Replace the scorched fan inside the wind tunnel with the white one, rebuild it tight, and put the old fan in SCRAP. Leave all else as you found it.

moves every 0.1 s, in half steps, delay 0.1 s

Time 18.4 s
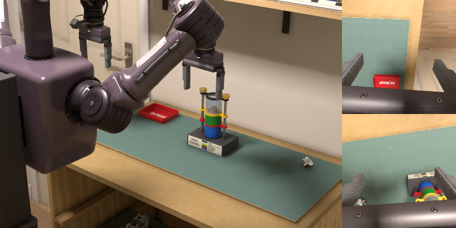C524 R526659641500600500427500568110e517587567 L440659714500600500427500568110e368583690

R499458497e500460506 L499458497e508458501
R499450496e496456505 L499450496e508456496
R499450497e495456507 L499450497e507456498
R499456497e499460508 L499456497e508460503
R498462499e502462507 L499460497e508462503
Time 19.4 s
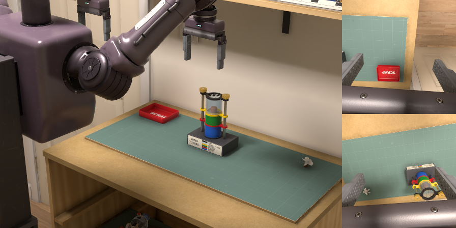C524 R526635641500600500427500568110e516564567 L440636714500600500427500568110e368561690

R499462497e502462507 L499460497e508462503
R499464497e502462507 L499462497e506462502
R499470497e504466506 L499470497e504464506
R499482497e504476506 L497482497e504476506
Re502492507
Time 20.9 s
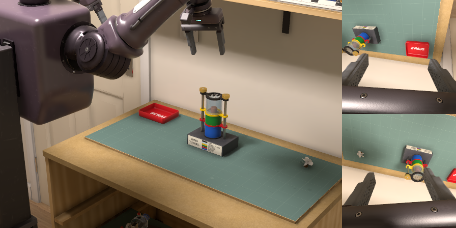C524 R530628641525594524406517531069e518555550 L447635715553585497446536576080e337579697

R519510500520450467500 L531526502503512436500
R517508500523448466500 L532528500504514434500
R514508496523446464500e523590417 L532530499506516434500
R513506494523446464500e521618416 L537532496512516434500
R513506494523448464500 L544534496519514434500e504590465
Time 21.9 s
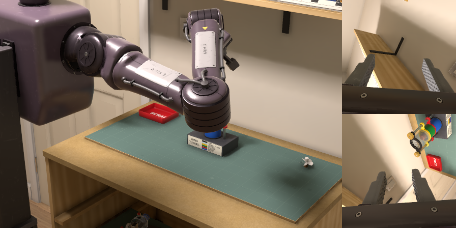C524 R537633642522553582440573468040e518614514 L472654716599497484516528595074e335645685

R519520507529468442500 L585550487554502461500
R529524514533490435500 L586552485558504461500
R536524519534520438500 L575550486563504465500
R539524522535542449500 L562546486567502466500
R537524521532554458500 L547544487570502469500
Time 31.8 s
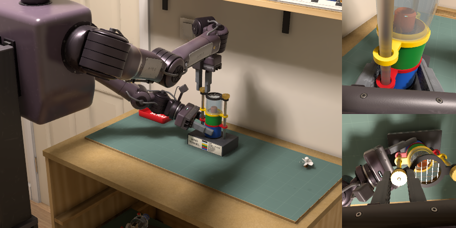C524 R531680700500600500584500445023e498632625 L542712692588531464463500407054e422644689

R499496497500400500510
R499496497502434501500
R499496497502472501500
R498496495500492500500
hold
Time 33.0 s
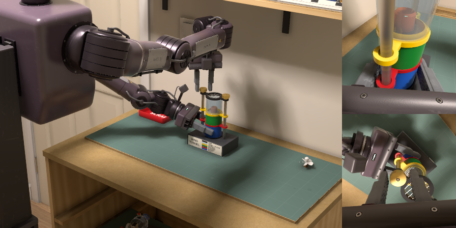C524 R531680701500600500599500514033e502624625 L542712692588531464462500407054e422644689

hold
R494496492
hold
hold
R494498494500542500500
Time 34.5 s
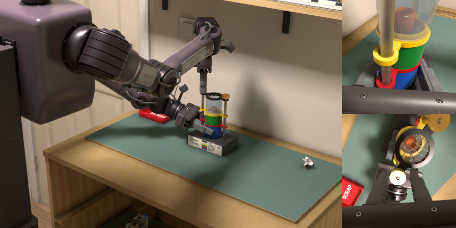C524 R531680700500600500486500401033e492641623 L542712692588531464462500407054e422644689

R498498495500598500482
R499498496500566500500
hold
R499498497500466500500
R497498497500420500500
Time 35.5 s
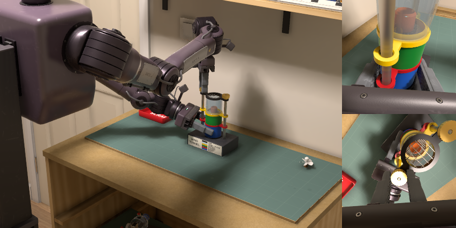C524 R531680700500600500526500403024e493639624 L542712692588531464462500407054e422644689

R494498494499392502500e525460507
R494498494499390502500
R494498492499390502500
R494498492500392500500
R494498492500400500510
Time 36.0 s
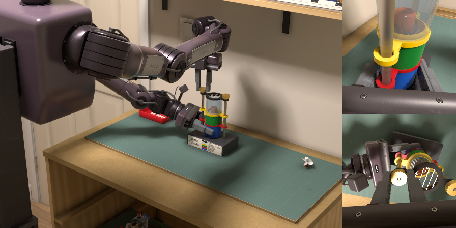C524 R531680700500600500596500472024e499630625 L542712692588531464463500407054e422644689

R494498492497434501500
hold
R494498492500530500500e496512499
R496496492500578500500e488528498
R496498494500600500500
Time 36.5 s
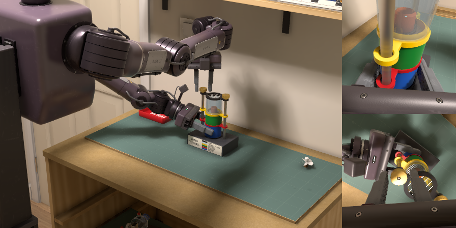C524 R531680700500600500600500492034e501625625 L542712692588531464462500407054e422644689

R493498495500604500500
R494498494500604500500
R496496494500606500500
R498496495500606500500
R498498495501604498500
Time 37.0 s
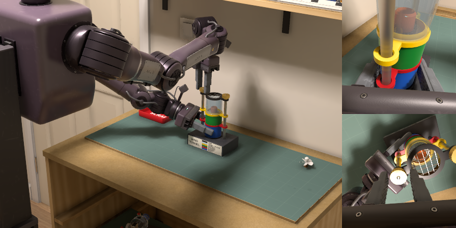C524 R531680700499600500545500411034e495635625 L542712692588531464462500407054e422644689

R497498497499604497500
R497498497500604500500
R497498497500604500500
R498498495500600500481
R499498496501566498500
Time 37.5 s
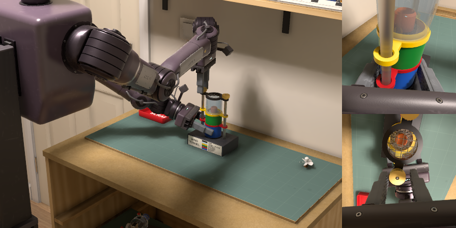C524 R531680700500600500449500414034e491643622 L542712692588531464462500407054e422644689

R499500497500528500500
R499498497500508500500
hold
hold
hold
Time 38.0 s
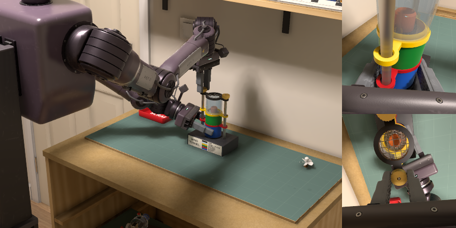C524 R531680700500600500431500428024e491644622 L542712692588531464462500407054e422644689

hold
hold
R496498494500456500500
R496498494500414500500
R496498494500398500500
R496498494500392500500
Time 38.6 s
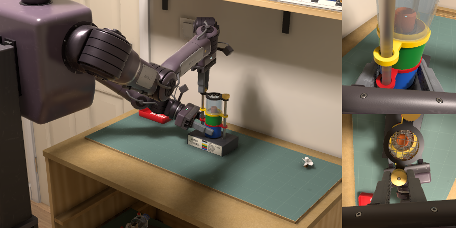C524 R531680700500600500465500406024e491643622 L542712692588531464462500407054e422644689

R496498494500390500500
R496498494500390500500
R496498494500390500500e523466506
R496498494500392500500
R496498494500392500500
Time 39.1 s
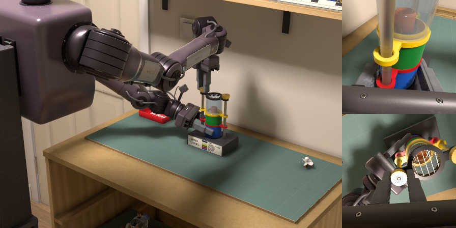C524 R531680700500600500562500422024e495636624 L542712692588531464462500407054e422644689

R496498494500392500500
R496498492498394499500
R496496492498400499510
R496496492500434500500
R496498492500478500500
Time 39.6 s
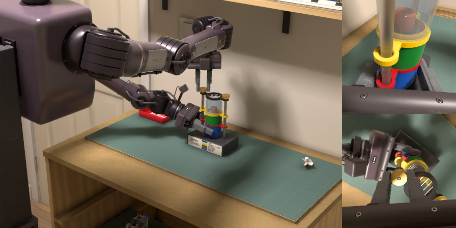C524 R531680700500600500600500507024e502624625 L542712692588531464462500407054e422644689

R496498494500532500500e494512500
R496498494500578500500
R494496494500600500500
R494496494500606500500e482536498
R496496494500606500500e480536497
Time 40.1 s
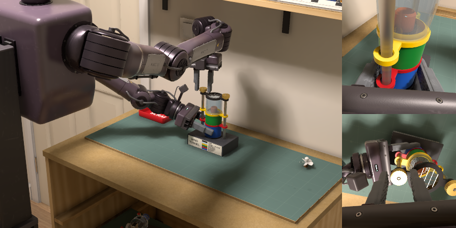C524 R531680700500600500589500454034e499628625 L542712692588531464463500407054e422644689

R496496494500604500500
R496496494500604500500
R498498495500606500500
R497498497498606499500
R497498497498606499500
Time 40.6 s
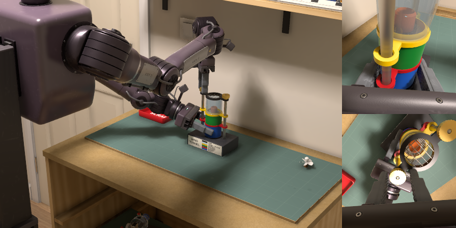C524 R531680700499600500507500400034e493639624 L542712692588531464462500407054e422644689

R497498497501604498500
R498498495501598498481
R499498496500566500500
R499500497500522500500
R499498497500466500500
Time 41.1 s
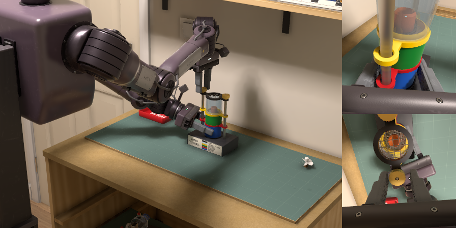C524 R531680700500600500433500426034e491644622 L542712692588531464462500407054e422644689

R497498497500422500500
R496498494500400500500
R496498494500392500500
R496498494500390500500
R496498494500390500500
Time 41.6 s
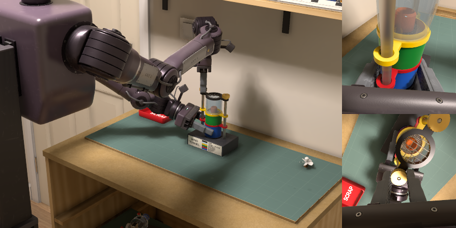C524 R531680700500600500515500401023e493639624 L542712692588531464463500407054e422644689

R496498494500392500500
R496498494499392502500e526460505
R496498494499392502500
R496498494500394500500
R496498494500396500500
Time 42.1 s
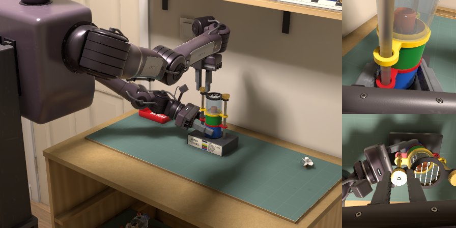C524 R531680700500600500589500454023e498631625 L542712692588531464462500407054e422644689

R496498494500400500510
R496498494500434500500
R496498494500472500500
R496498494500490500500
R496494494500498500500
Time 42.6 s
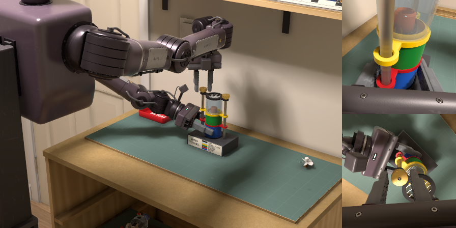C524 R531680700500600500599500515033e502623625 L542712692588531464462500407054e422644689

hold
hold
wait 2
R498498493500542500500e496514499
R498498493500586500500
R496498494500602500500
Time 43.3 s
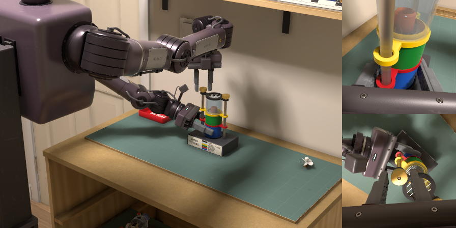C524 R531680700500600500600500502033e502624625 L542712692588531464462500407054e422644689

R494496494500604500500e480538497
R494498494500604500500
R496498494501606498500
R498496495499606497500
R497498497500604500500
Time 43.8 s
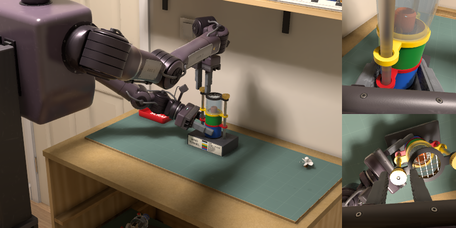C524 R531680700500600500555500416033e495635625 L542712692588531464462500407054e422644689

R497498497500604500500
R497498497500606500500
R497498497500606500500
R498498495500598500482
R498498495501564498500
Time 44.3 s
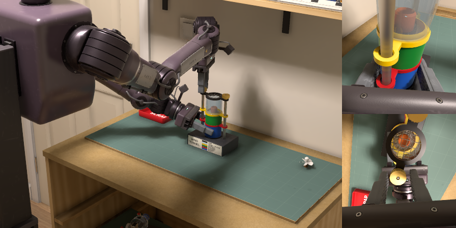C524 R531680700499600500456500410033e491642623 L542712692588531464462500407054e422644689

hold
R499498497500466500500
R499498497500420500500
R497498497500400500500
R496498494500394500500
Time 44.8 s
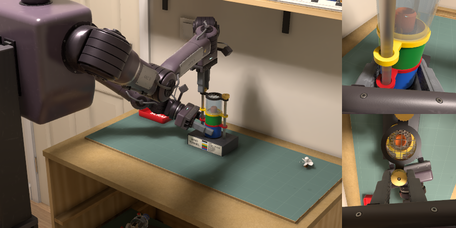C524 R531680700500600500457501410024e491642622 L542712692588531464463500407054e422644689

R494498494500392500500
R494498494500392500500
R494498494500392500500
R494498494497392501500
R494498492497392501500
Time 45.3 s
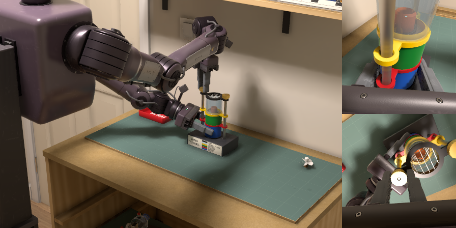C524 R531680700501600501553500415024e495635625 L542712692588531464463500407054e422644689

R494498492500392500500e527456503
R494498492500392500500e523460502
R494498492498398499510e519464500
R496498492498432499500
hold
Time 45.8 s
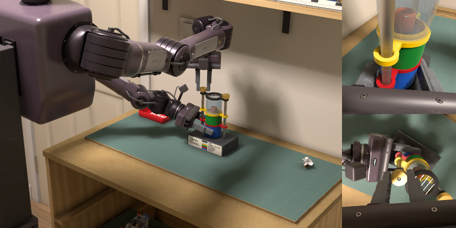C524 R531680701500600500600500500024e501624625 L542712692588531464463500407054e422644689

R496498492500532500500
R496498492500578500500
R496496492500598500500
R494496494500604500500e482536498
R494498494500606500500e478540497
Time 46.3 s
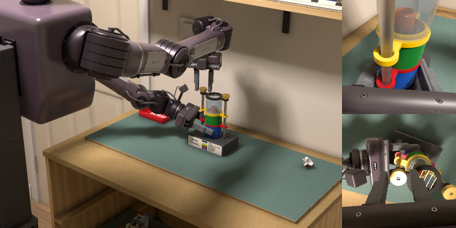C524 R531679700500600500589500454034e498630625 L542712692588531464463500407054e422644689

R496498494500606500500e480536495
R496496494500606500500
R496498494500606500500
R497498497501604498500
R497498497501604498500
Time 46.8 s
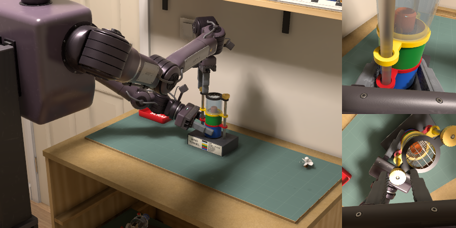C524 R531680700499600500516500401034e493639624 L542712692588531464462500407054e422644689

R497498497500604500500
R499498497500598500481
R499498496500566500500
R498498495500528500500
R499498497500508500500
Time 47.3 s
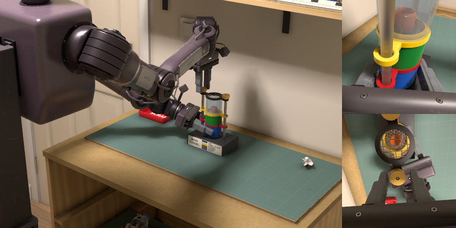C524 R531679700500600500434500425034e491644622 L542712692588531464462500407054e422644689

hold
hold
hold
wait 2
R496498494500456500500
R496498494500414500500
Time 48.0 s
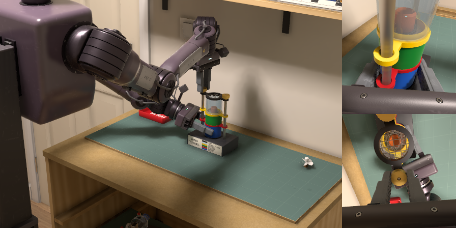C524 R531679700500600500430500428023e491644622 L542712692588531464463500407054e422644689

R496498494500398500500
R496498494500392500500
R496498494500390500500
R494498494500390500500
R494498494500390500500
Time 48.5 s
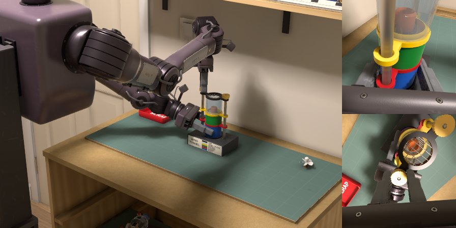C524 R531679700500600500525500403023e494637624 L542712692588531464463500407054e422644689

R494498492500390500500
R494498492500390500500
R496498492500390500500
R494498492498390499500
R496498492498398499510e516466501
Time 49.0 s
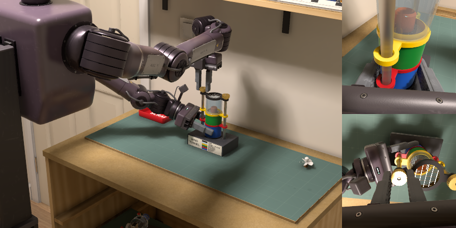C524 R531679700500600501592500462023e500628625 L542712692588531464463500407054e422644689

R496498492497432501500
hold
R496498492500532500500
R496496494500578500500
R494496494500598500500
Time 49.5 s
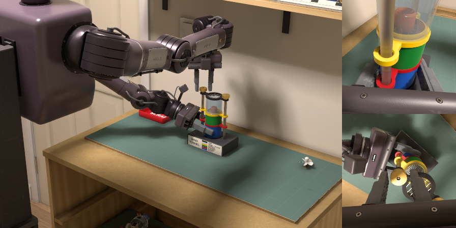C524 R531680700500600500600500500033e502624625 L542712692588531464462500407054e422644689

R494496494500604500500e482536498
R496498494500606500500e478542497
R496498494500606500500
R496498494501604498500
R496498494501604498500
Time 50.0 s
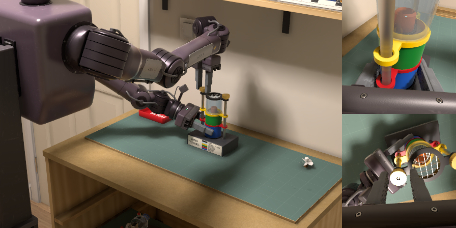C524 R531679700499600500554500416033e496634625 L542712692588531464462500407054e422644689

R495498496500604500500
R497496497500606500500
R499498497498606499500
R499498497500598500482
R499498496500564500500
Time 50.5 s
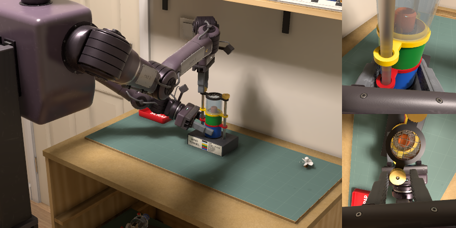C524 R531679700500600500457500410033e491642623 L542712692588531464462500407054e422644689

hold
R497498497500466500500
R497498497500422500500
R496498494500400500500
R494498494500392500500
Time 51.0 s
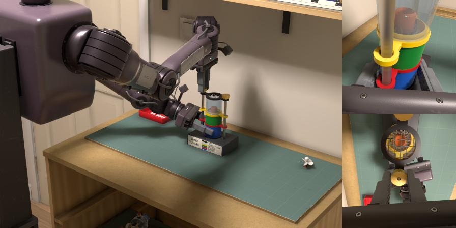C524 R531679700500600500456500410024e492642623 L542712692588531464463500407054e422644689

R494498494500390500500
R496498494500390500500
R494498494500390500500
R494498492499392502500
R494498492499392502500
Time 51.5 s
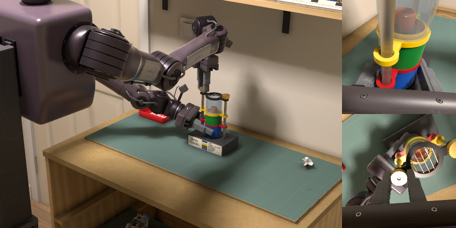C524 R531679700501600500553500416024e496634625 L542712692588531464463500407054e422644689

R494498492500392500500
R494498492500390500500
R496498492499398502510
R496498492497432501500
R496498492500468500500
